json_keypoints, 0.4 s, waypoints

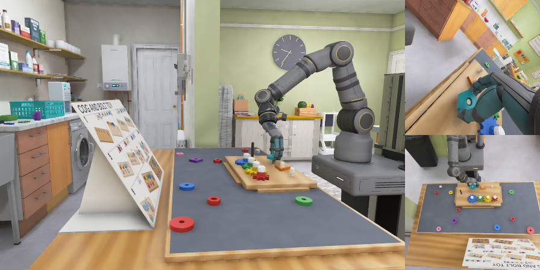R 413 100 63, 0 0 -100, 2 100 0, 41, tips 13 11 104, 18 64 105, 3 65 105. Base. Camera 753 986 265, -10 -98 -14, -100 10 1
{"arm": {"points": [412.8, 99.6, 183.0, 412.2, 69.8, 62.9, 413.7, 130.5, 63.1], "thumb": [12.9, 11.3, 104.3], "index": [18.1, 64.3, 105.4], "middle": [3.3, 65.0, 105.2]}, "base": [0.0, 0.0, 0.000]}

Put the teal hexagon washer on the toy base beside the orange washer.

{"arm": {"points": [412.7, 99.8, 164.5, 412.3, 77.5, 44.4, 413.5, 123.2, 44.7], "thumb": [13.7, 24.3, 102.5], "index": [17.8, 55.7, 104.2], "middle": [3.3, 59.8, 104.2]}}
